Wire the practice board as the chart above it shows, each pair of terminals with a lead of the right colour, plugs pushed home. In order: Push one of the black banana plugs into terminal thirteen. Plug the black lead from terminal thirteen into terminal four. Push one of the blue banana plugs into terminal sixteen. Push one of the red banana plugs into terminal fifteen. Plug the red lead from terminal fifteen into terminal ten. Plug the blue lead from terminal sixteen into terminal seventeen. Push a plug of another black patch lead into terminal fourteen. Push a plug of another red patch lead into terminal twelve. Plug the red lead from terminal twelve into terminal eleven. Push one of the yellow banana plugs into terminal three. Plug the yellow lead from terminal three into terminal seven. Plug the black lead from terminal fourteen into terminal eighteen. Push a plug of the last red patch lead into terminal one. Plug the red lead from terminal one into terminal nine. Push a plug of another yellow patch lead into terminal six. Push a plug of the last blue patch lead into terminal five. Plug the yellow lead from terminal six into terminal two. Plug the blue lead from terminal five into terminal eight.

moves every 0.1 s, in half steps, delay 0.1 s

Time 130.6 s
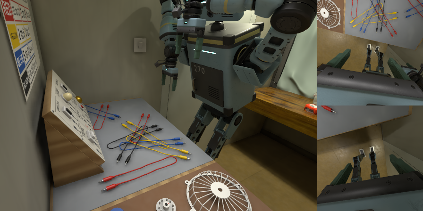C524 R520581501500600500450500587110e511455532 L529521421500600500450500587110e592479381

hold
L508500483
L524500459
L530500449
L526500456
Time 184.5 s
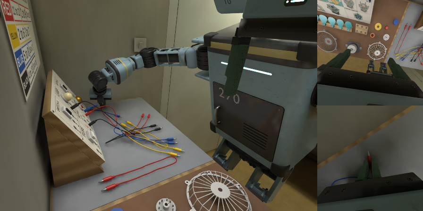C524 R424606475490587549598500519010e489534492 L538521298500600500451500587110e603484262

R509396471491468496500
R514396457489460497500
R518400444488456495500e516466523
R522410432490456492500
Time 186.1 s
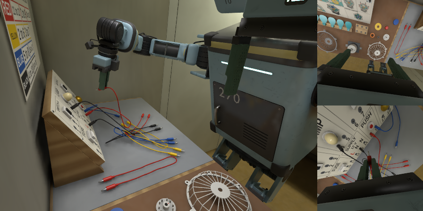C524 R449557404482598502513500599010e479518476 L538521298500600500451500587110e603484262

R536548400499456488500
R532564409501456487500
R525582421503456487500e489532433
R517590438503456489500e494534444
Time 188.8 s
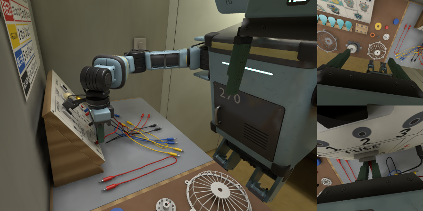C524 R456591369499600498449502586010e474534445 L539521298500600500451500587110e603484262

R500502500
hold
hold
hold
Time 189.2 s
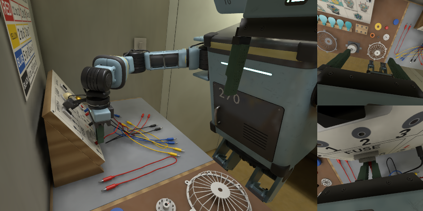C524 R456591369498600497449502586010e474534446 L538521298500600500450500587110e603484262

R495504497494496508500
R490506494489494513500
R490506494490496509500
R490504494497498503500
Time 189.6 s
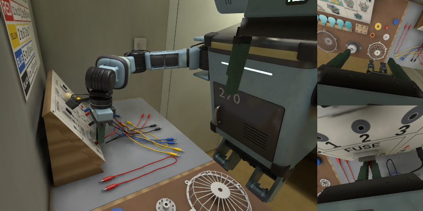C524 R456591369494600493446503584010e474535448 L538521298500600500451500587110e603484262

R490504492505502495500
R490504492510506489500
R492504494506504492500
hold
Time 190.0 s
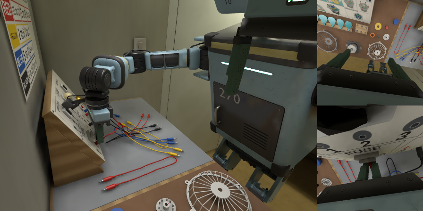C524 R456591368500600498449502586010e474534445 L538521298500600500451500587110e603484262

R490508494495498505500e499496504
R490508494492498508500
R490508492494498508500
R490508494
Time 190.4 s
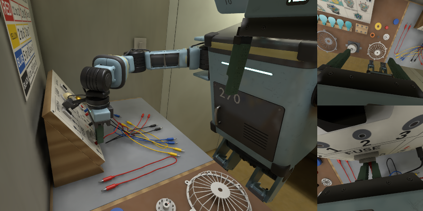C524 R456591368498600496448503585010e474534446 L539521298500600500451500587110e603484262

R495504497
R500502500
R500500500
hold
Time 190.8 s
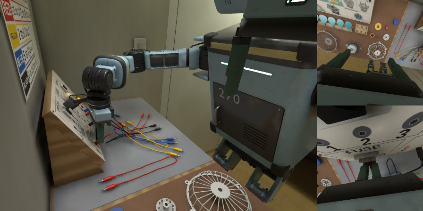C524 R456591368497600495448503585010e474534447 L538521298500600500450500587110e603484262

hold
R498502499
R495502497500500500500
R493504496
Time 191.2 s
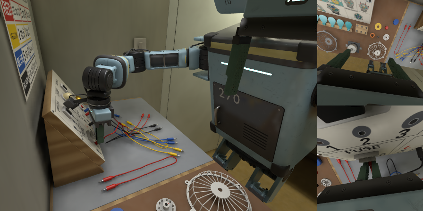C524 R456591368497600495447503585010e474534447 L538521298500600500451500587110e603484262

R491506496
R491506496
hold
hold
R498502499
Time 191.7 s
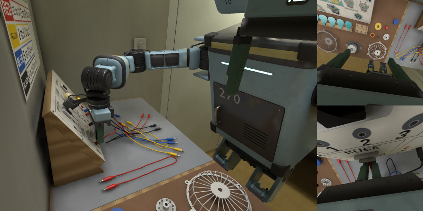C524 R456591368498600496448503585010e474534446 L538521298500600500451500587110e603484262

R503498503
hold
hold
hold
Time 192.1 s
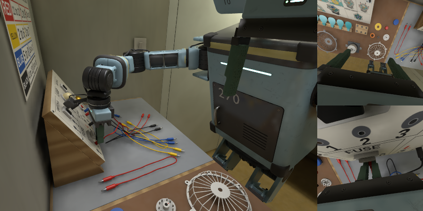C524 R456591369497600495448503585010e474534447 L538521297500600500450500587110e603484262

hold
R502498501502500499510
R502498501502500499507
R502498501
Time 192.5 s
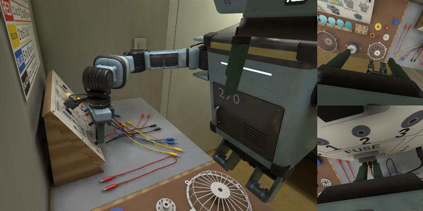C524 R456591369497600495448502585020e474534447 L538521298500600500451500587110e603484262

hold
R500498500
R502486501
R505468505498498501500
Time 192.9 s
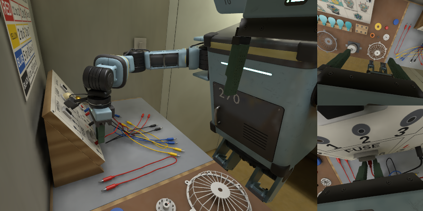C524 R456590369497600495448502585017e474533447 L538521298500600500451500587110e603484262

R510438514497486503500
R511412526496474507505
R509400541492458510500e504452563
R504402557489446513500
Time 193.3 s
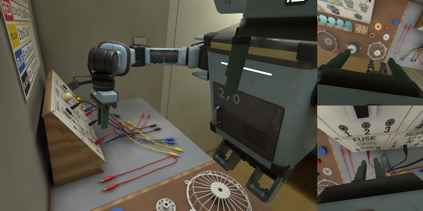C524 R458575373494599492436502577022e474528452 L538521298500600500451500587110e603484262

R499414575485440512500
R497430590484438510500
R491450600482440509500
R489470606481440507500
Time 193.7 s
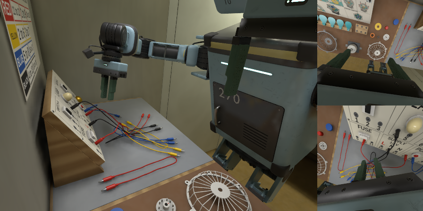C524 R458557390491597476409502541022e478522474 L538521298500600500451500587110e603484262

R486492611480438503500
R485508609480438501500
R484526603480440501500
R485538601479442499500
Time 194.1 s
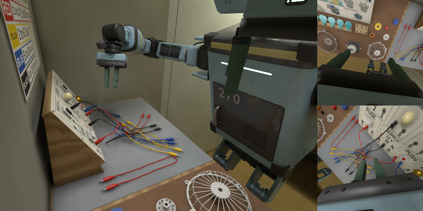C524 R454556414503591460400502496022e492523497 L538521298500600500451500587110e603484262

R486554597480440495500
R486566590481438492500
R488580582481438492500
R492590572481440490500e480522478
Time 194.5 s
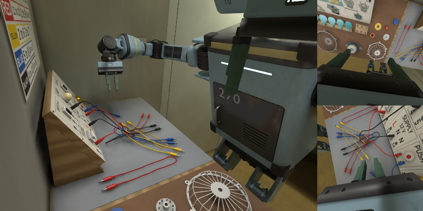C524 R451569435527584452412501453022e500525506 L538521298500600500451500587110e603484262

R495600561482438488500e462530458
R498602546486440487500
R502590531491448488500
R502566516493460489500
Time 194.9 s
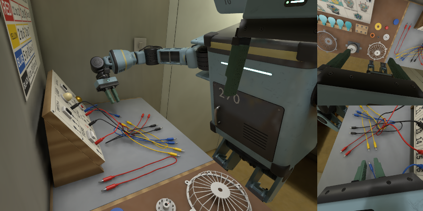C524 R450590447554574460440500420022e493532497 L538521298500600500451500587110e603484262

R502546508497476495500
R501528502499488498500
R501514502
hold
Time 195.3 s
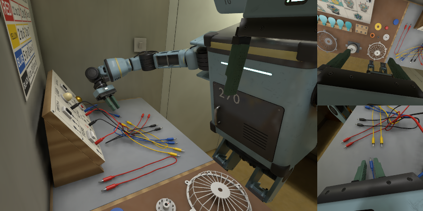C524 R451599449563570467454500411022e488539489 L538521298500600500451500587110e603484262

hold
R499500498
hold
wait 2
R498518501500502500500
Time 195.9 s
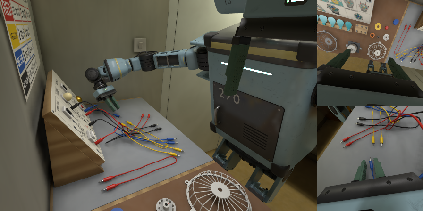C524 R451599449563571468454500411022e487539488 L538521298500600500451500587110e603484262

R498536501
R498542501
R498534501
R500524500
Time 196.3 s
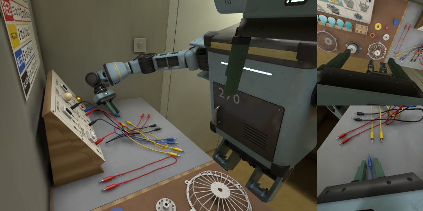C524 R450606449563571467453500412022e487542486 L538521298500600500451500587110e603484262

R501516502
hold
hold
R500506500500500500478
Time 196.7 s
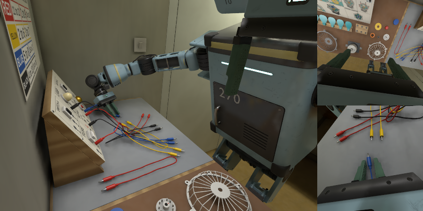C524 R450609449563571467453500412022e486543485 L538521298500600500451500587110e603484262

hold
hold
hold
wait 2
R499498498
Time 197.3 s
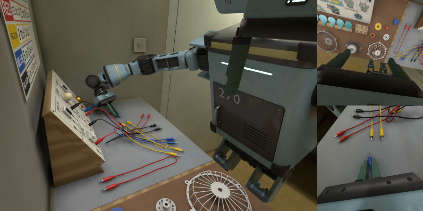C524 R450609449563570467453500412010e486544485 L538521298500600500451500587110e603484262

R499486498501502502500
R497464497503514503500
R495446495504530507500
R490438494507548511500e537452569
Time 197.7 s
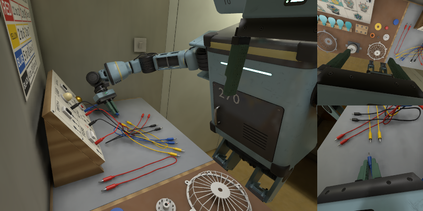C524 R450603448559572463447500415010e488541488 L538521298500600500451500587110e603484262

R484436494509564510500e548448574
R479436491511570510500e551452567
R475436490513570509500
R471436491514568507500
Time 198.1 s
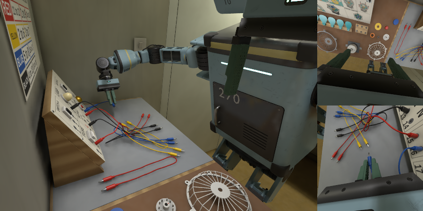C524 R446589447531580448414500449010e497531503 L538521298500600500451500587110e603484262

R467436492516568506500
R463442493518570504500
R454446491516570500500
R446458489516570498500
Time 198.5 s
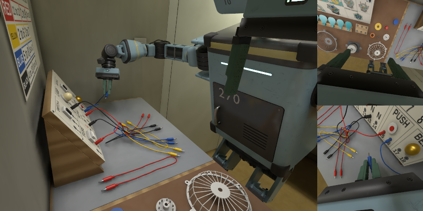C524 R438576445501587451400500499010e505525510 L538521298500600500451500587110e603484262

R440476485515570496500
R441504487515570494500
R446532489514568492500
R459552492514568492500
